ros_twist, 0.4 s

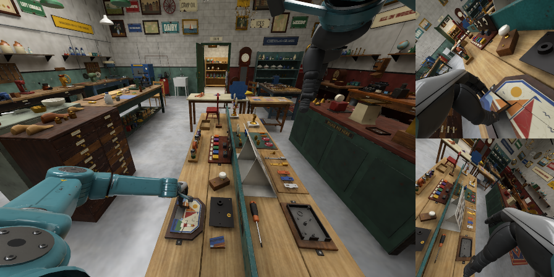R 484 46 589, 0 0 -100, 100 0 0, 96, tips 15 -12 123, 21 106 124, 4 106 125. L 465 429 47, 2 1 -100, -89 -45 -2, 46, tips 15 -12 125, 21 -74 126, 4 -73 126. Base. Camera 108 50 663, 74 48 -47, 55 -84 0

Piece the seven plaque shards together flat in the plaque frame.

right_twist: {linear: {x: 0.000, y: 0.000, z: 0.000}, angular: {x: 0.00, y: 0.00, z: 0.00}}
right_gripper: {position: 0.096}
right_thumb: {thumb_x: 0.000, thumb_y: 0.000, thumb_z: 0.000}
right_index: {index_x: 0.000, index_y: 0.000, index_z: 0.000}
right_middle: {middle_x: 0.000, middle_y: 0.000, middle_z: 0.000}
left_twist: {linear: {x: 0.002, y: -0.001, z: -0.019}, angular: {x: 0.00, y: -0.04, z: 0.00}}
left_gripper: {position: 0.031}
left_thumb: {thumb_x: 0.000, thumb_y: 0.000, thumb_z: 0.000}
left_index: {index_x: 0.000, index_y: 0.000, index_z: 0.000}
left_middle: {middle_x: 0.000, middle_y: 0.000, middle_z: 0.000}
cmd_vel: {linear: {x: 0.000, y: 0.000}, angular: {z: 0.000}}
